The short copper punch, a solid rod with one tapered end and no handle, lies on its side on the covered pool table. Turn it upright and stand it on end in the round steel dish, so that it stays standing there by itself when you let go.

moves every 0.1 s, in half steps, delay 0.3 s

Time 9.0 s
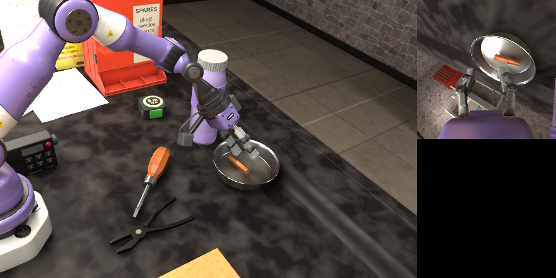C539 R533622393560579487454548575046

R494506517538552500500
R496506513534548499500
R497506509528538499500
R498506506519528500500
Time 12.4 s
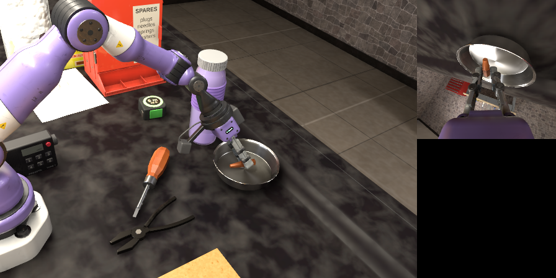C539 R535629394560579490462539584014

R501490498461456496500
R500490500461456497500
R500490500461456497500
R501492498459456497500
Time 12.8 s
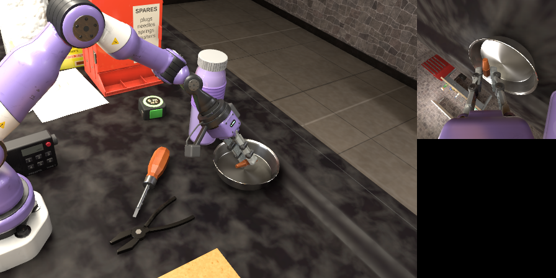C539 R535626393566574489440561551014

R500494500459458497500
R501494503459458497500
R499494502459458497500
R499494502459458497500
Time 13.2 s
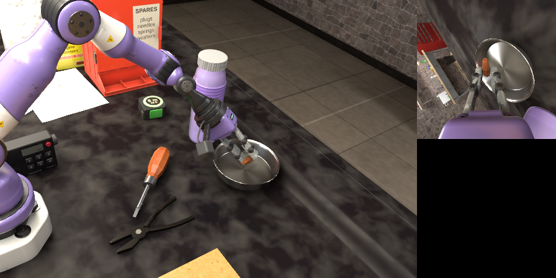C539 R535624393572569490431572507014

R499496502457460496500
R499498502457460496500
R499498504457460496500
R498498506458460494500
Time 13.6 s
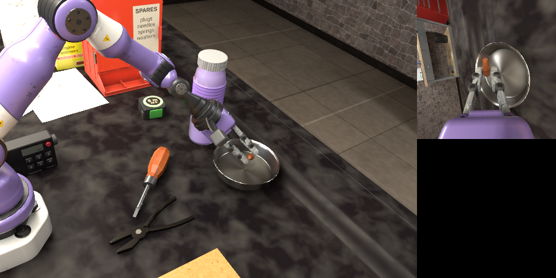C539 R535623393577564493438569463014

R498498506458460494500
R498498506457460496500
R497498508455460496500
R497498508456460494500
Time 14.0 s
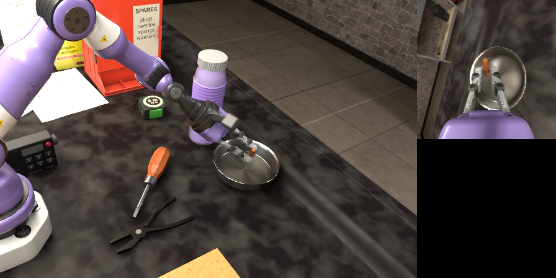C539 R535623394581559497459553426014

R496498507460464495500
R496498507466468495500
R498498506472474495500
R499498504478482497500
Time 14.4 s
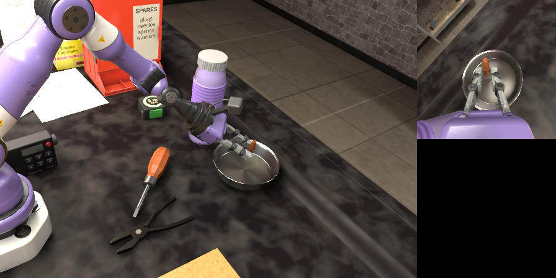C539 R535622396583555503487524404014

R499500502488490498500
hold
hold
hold
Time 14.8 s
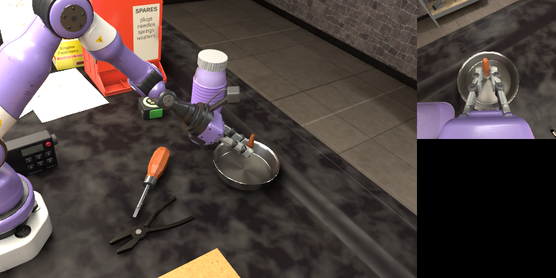C539 R534622397584553507507502400014

R498514499
R497530501497500501500
R499534502
R500532500500500500500
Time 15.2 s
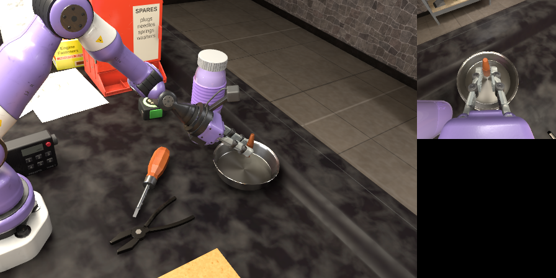C539 R534623397584553508509500400014

R500526500
R500520500
R500512500
R498510499
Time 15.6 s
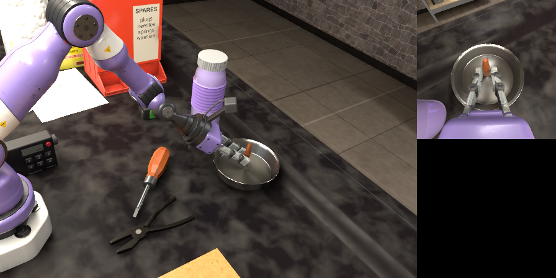C539 R534630397584553507509499400014

hold
hold
R500504500
hold
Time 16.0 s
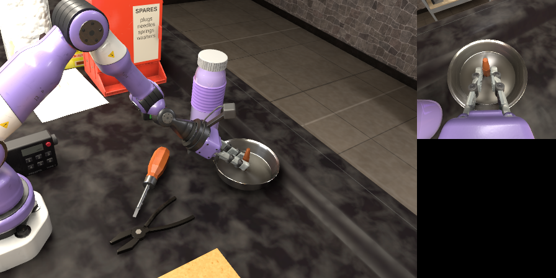C539 R534632397585553507509500400014

R500506500
hold
hold
R500506500499500502521
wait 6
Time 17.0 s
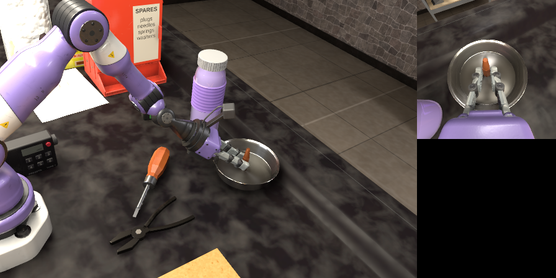C539 R534633397585553507509500400015

hold
R498492499500500500509
R492480499
R485466499500500500524
R482448498
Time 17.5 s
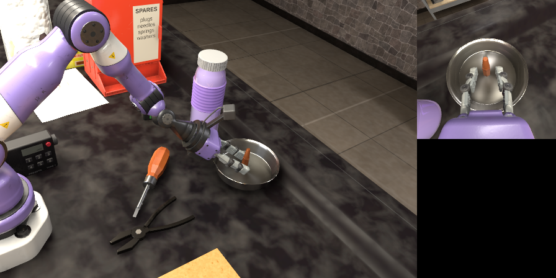C539 R534633397584553507509499400035

R477436499
R475430500
R477436499
R484450499
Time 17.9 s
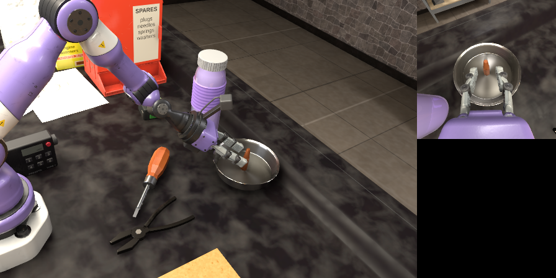C539 R531626397584553507509500400040

R490470499
R496488499
hold
hold
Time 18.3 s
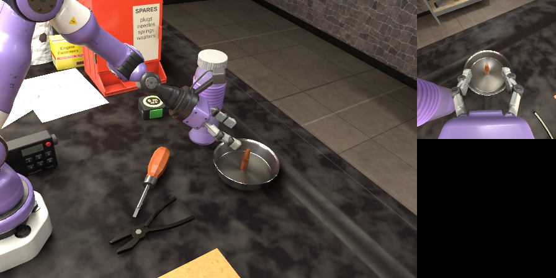C539 R526612396584553508509500400059

hold
hold
hold
hold
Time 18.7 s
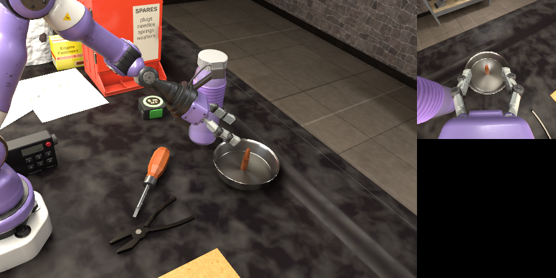C539 R525611396584553507509499400059

hold
hold
hold
hold
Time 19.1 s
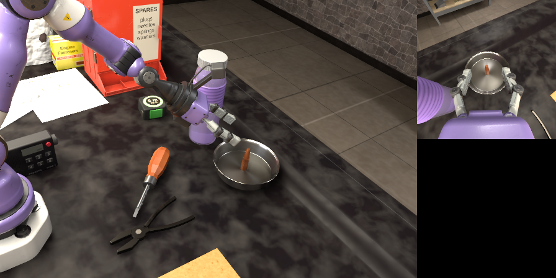C539 R525611396584553507509500400059

hold
hold
hold
hold
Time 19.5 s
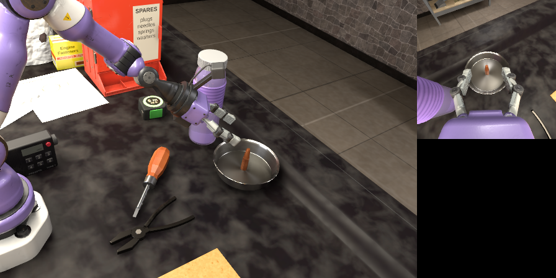C539 R525611396584553507509500400059

done
